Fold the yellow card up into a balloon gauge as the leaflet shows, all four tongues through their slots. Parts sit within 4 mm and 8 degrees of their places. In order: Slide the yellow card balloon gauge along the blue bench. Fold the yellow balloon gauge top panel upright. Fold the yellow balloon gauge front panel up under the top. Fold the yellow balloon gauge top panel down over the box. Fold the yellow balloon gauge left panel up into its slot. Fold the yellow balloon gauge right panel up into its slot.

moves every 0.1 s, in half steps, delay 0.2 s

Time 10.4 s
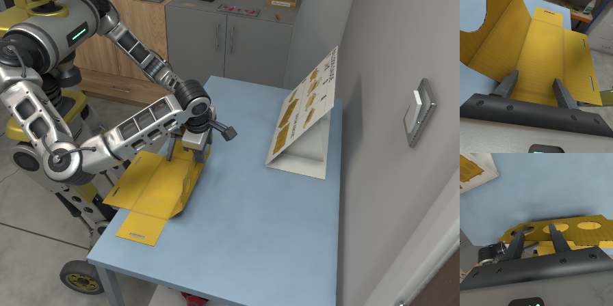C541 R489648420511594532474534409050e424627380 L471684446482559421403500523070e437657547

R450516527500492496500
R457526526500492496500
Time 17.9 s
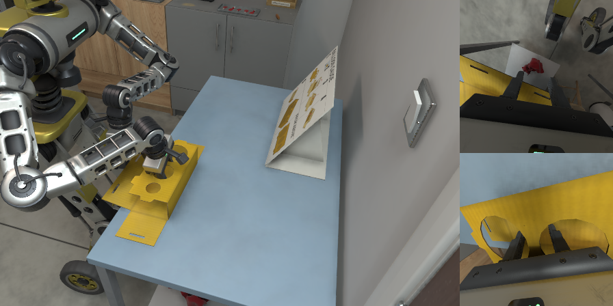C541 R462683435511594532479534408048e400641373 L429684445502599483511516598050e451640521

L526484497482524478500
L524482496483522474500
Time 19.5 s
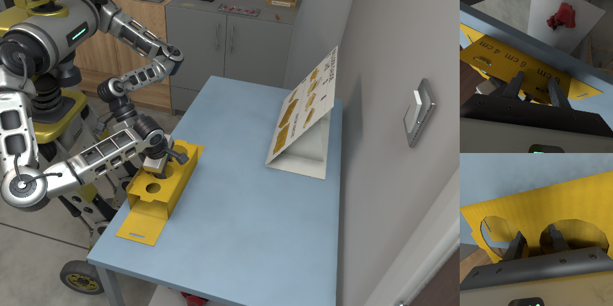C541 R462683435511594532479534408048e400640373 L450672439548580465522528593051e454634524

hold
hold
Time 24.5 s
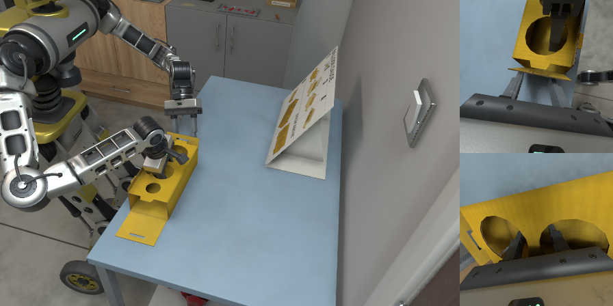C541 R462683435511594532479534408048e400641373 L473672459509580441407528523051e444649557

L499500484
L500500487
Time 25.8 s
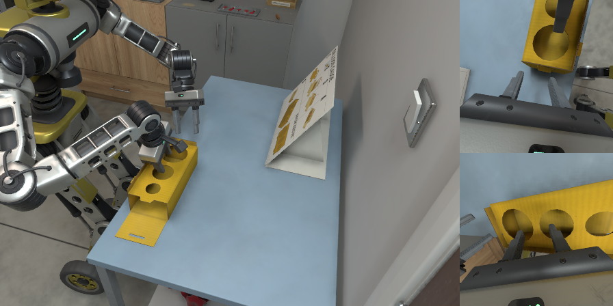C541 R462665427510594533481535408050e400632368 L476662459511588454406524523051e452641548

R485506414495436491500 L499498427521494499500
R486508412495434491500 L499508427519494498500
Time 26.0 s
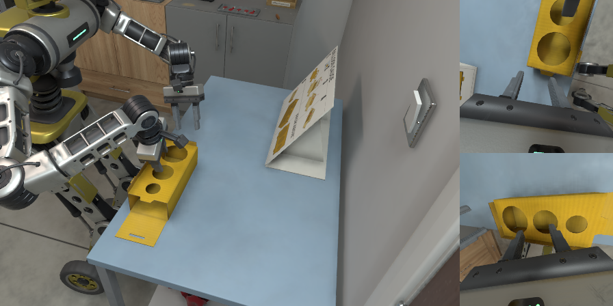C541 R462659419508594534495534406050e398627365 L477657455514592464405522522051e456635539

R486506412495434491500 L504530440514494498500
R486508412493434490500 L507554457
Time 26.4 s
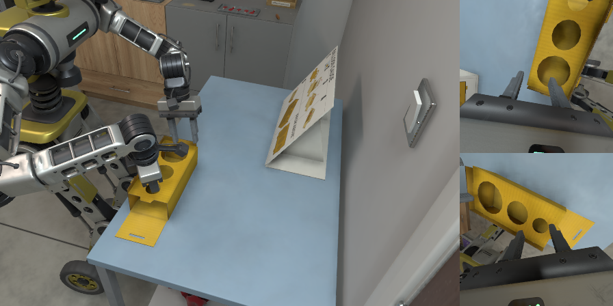C541 R458660400498595532540530414050e392622361 L477659440516596478404520520051e456628520

R484526426486436493500 L512570484e487518490
R482540434478436494500 L509562486e491512491
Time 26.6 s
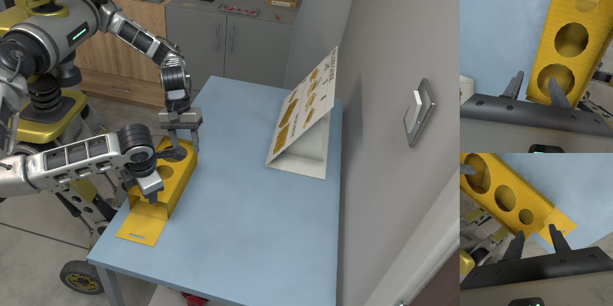C541 R457661391494596529561526425050e391620360 L478666437516596478404520520051e454630517

R481550441477438493500 L510552489
R483552446477440492500 L509542491
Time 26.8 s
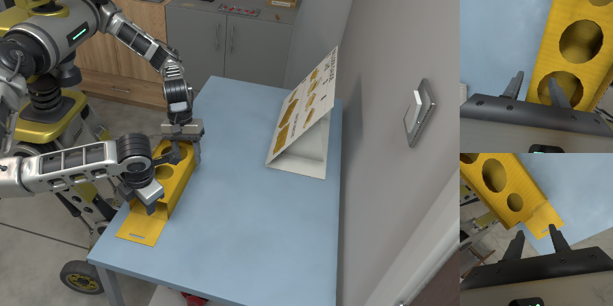C541 R455663383491597523577521440050e390619360 L479674435516597479404520520051e453632515

R487558456481448489500 L505534494
R490562469485458484500 L499528497
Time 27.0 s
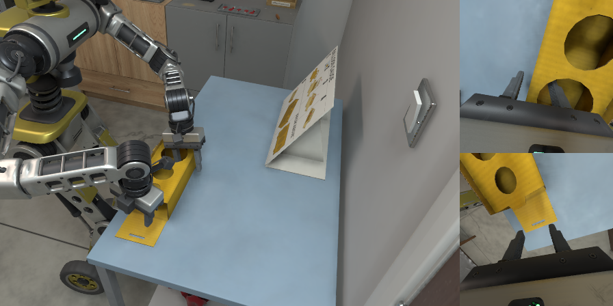C541 R453669375489599509592514463050e387618359 L480681433516596479404520520051e451634514

R492554479490468484500 L500524500
R496542485494478489500 L500526500
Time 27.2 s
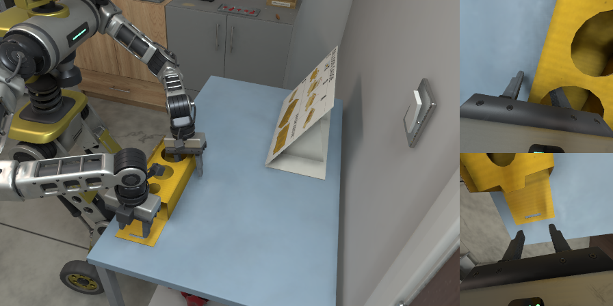C541 R452674372491600503597509476050e386618359 L481683433516596479404520520051e451634513

R502524492498488495500 L500528500
hold
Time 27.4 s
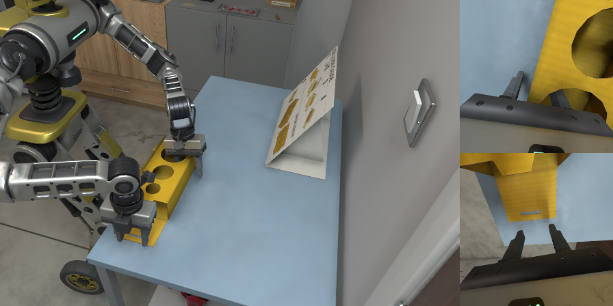C541 R451680369497600498599503488050e382617358 L481684433516596478404520520050e450635513

R501502498500500500500
R500502500
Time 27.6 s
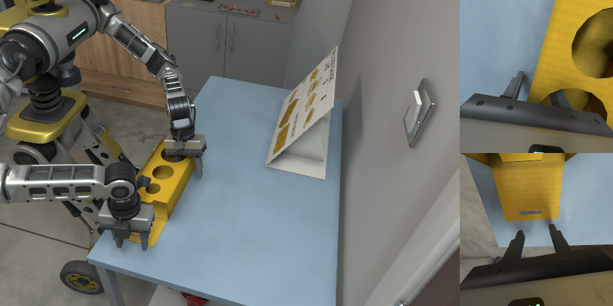C541 R451683368500600497600500493050e381616358 L481684433516596479404520520050e450635513

hold
R500504500
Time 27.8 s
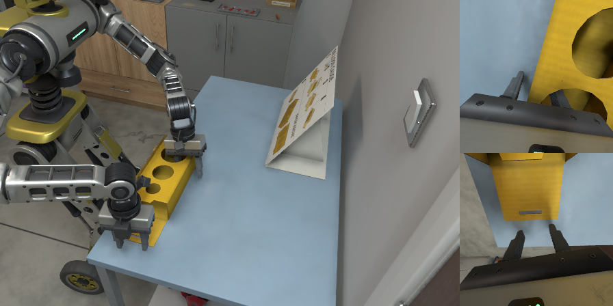C541 R451683368500600496600500494050e381616358 L481684433515597479404520521050e450635513

R494514499500502500500
R487522500500504500500
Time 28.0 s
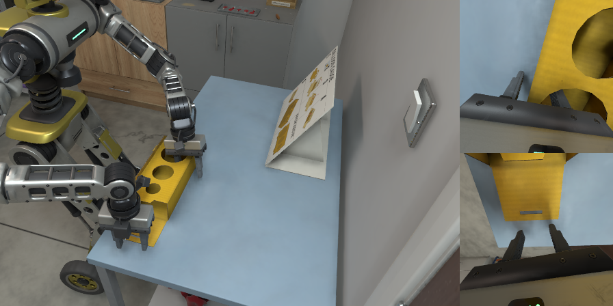C541 R451683369500600496600500493050e381616358 L481684433515597479404520521050e450635513

R490520502
R497514505
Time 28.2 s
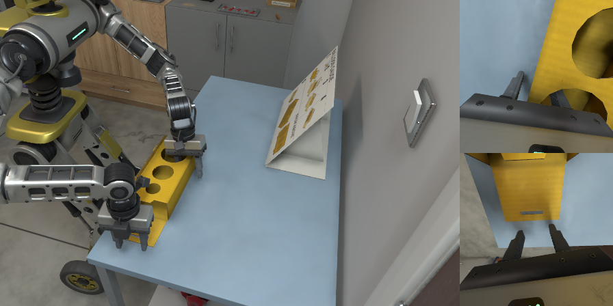C541 R450684369500600496600500493050e381616358 L481684433515597479404520521050e450635513

R505506509
R507504514
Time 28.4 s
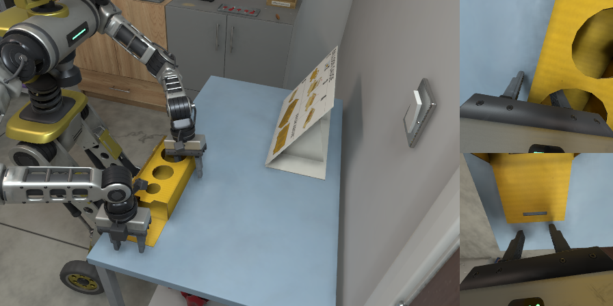C541 R448686369500600496600500492050e380616358 L481684433515597479404520521049e450635513

R507500514502500496500
R505494509502500492500
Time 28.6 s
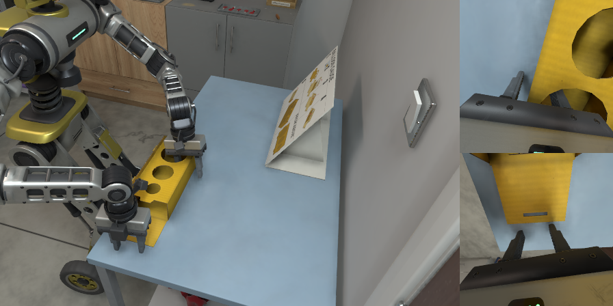C541 R448686369500600496600500491050e380616358 L481684433515597479404520521049e450635513

R503492508508500482500
R505490509513500473500
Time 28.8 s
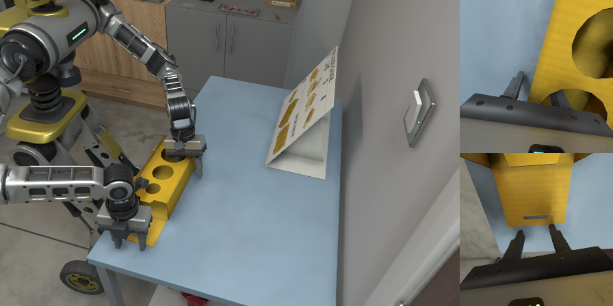C541 R449686370500600495600499491050e380616358 L481684433515597479404520521050e450635513

R506490511514504469500
R506488516516510470500
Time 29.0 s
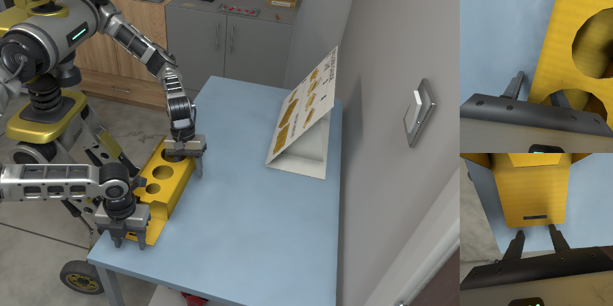C541 R449685370506600497599494491050e377613357 L481684433515597479404520521050e450635513

R506488520519518474500
R505486522519524478500
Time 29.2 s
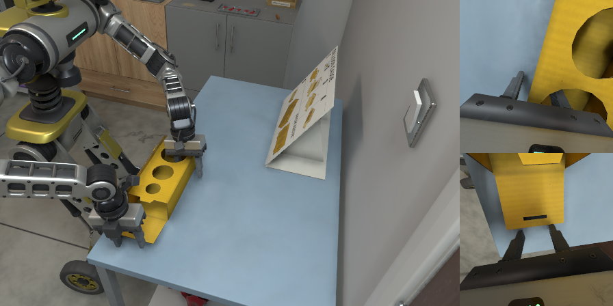C541 R449684371517599501598483489050e373606356 L481684433515597479404520521050e450635513

R506484520522526482500
R505482518526522486500
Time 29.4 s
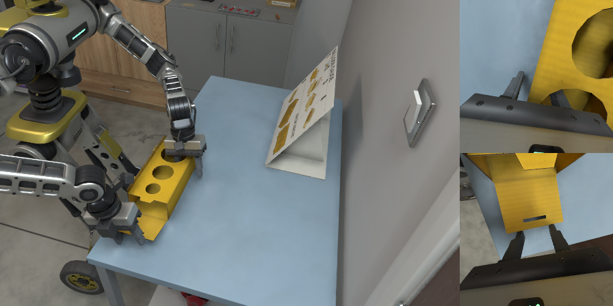C541 R449682372527596505595474481050e370600356 L481684433515597479404520521050e450635513

R507478523532512488500
R510474531534500489500
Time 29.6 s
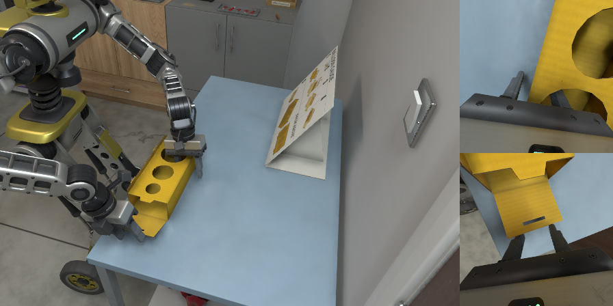C541 R450680374535593508590469470050e369595356 L481684433515597479404520521050e450635513

R515476543533488491500
R517482550530480492500
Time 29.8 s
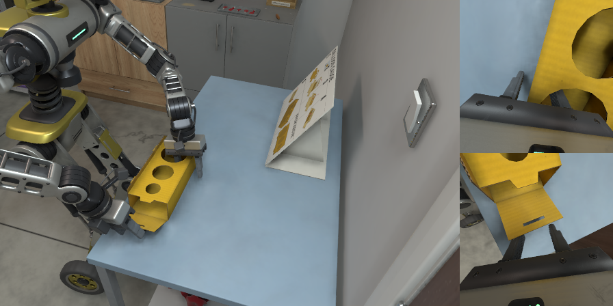C541 R450678376539590517587469462049e367591357 L481684433515597479404520521050e450635513

R517490548525474494500
R517494539517472497500
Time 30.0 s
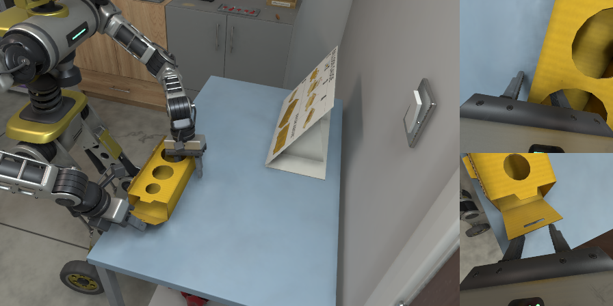C541 R451675379541587528588470462049e367591357 L481684433515597479404520521049e450635513

R513494528510478498500
R510498522504488497500
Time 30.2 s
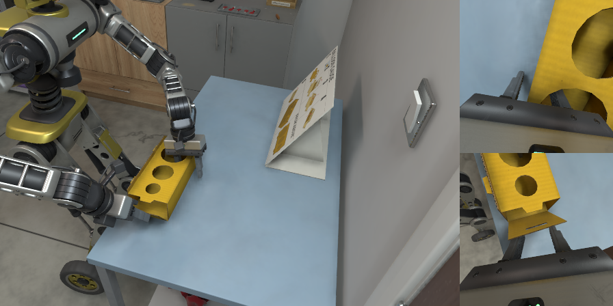C541 R452673385540582540590472467050e368594357 L481684433515597479404520521050e450635513

R509500519500494500500
R507500519
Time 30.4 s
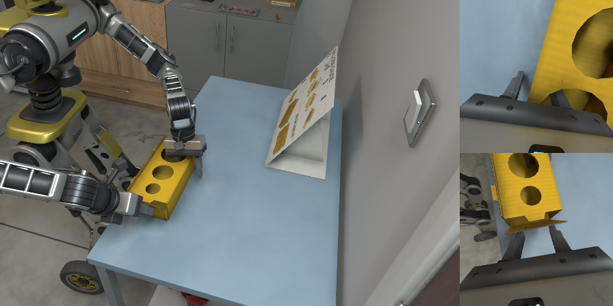C541 R454673388537581546593473474050e369597356 L481684433515597479404520521050e450635513

R506502516
R506502511
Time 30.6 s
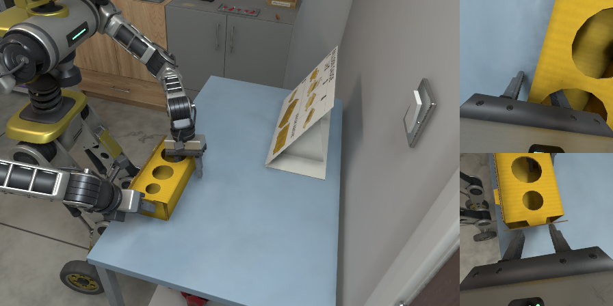C541 R454672390536580547593472476050e370599356 L481684433515597479404520521050e450635513

hold
hold
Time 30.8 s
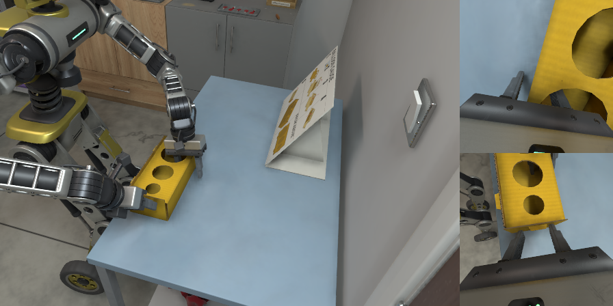C541 R455672392536581547593472477050e370599356 L481684433515597479404520521050e450635513

R502502505
hold
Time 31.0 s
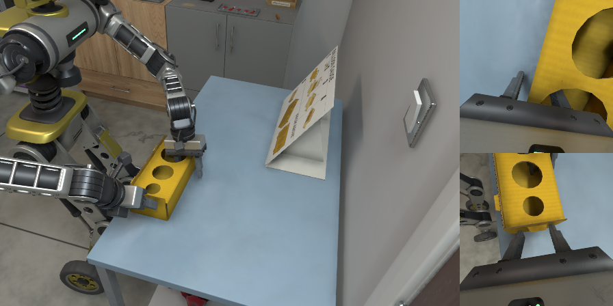C541 R455672392536581547593472476050e370600356 L481684433515597479404520521050e450635513

R501502503 L500524500
R499504493 L500508500
R495504478 L499484502
R487492465496502503500 L493450510
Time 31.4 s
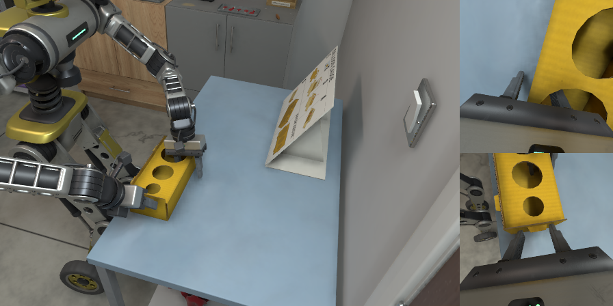C541 R455672392536581547593472476050e370599356 L481684433515597479404520521050e450635513

R481474460491506505500 L490418517
R481460465487508505500 L486410520e523472522
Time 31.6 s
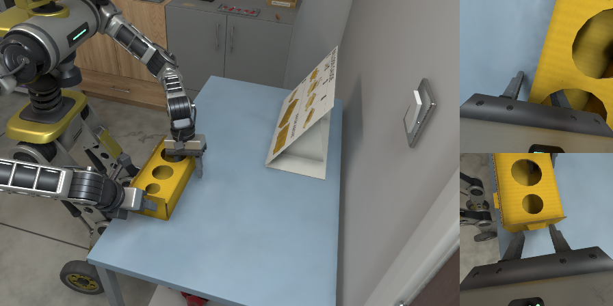C541 R455673390536581547593473476050e370599356 L480683433515597479404519520051e450635513

R482454472484508506500 L485412522e524468520
R484452477483508508500 L485414528498500499500
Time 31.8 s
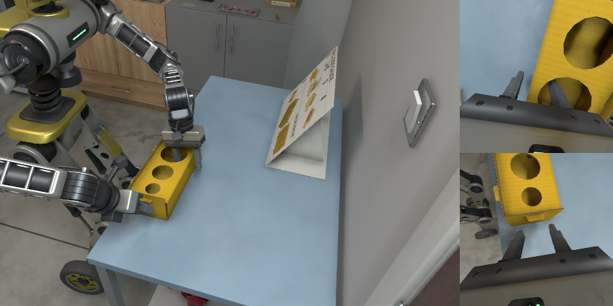C541 R453670386535582544593473475050e368595356 L479675435516596479404520520051e452633515

R484450477482508509500 L485418537
R482450476483508508500 L485422546496502500500
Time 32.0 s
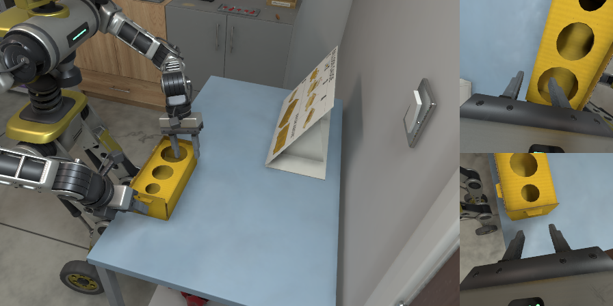C541 R451665383535585538593474474050e366589357 L478665437516596478404521520051e455630517

R482452476483508508500 L485428550494502499500
R484456482486508507500 L486438549492500498500
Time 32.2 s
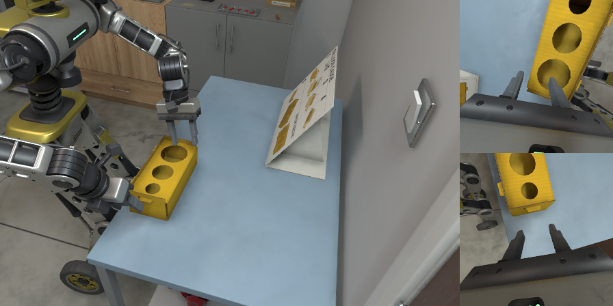C541 R449660381533589532593475473050e364585358 L476656441517596477404521520051e457628520

R488464483489506506500 L488450541494500499500
R491474487491504505500 L492462532
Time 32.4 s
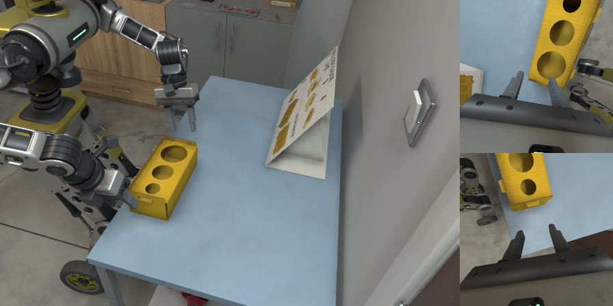C541 R447654378532591525593476471050e362580360 L474648446517595475405522520051e459627525

R493482490492504503500 L494472522498500499500
R495490496 L497486512
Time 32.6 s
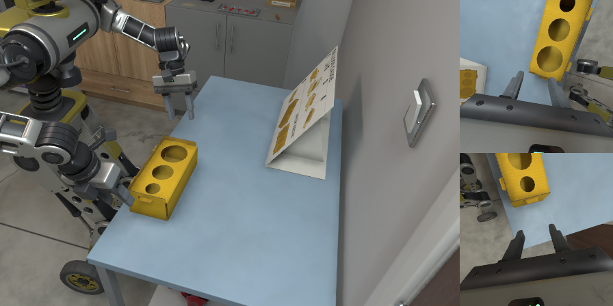C541 R446650377531593520592476470050e361577361 L473643450518594472405523519051e459626528

Le503494508
hold
